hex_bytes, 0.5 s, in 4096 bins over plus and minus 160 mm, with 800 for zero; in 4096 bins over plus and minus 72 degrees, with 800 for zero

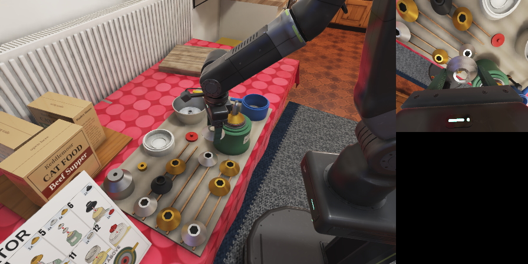R 50 497 524, -1 100 0, -20 0 98, 75. Base. Camera 687, 0 69 72, 100 0 0

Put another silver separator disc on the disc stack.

40BBB75758038068EB687800800800
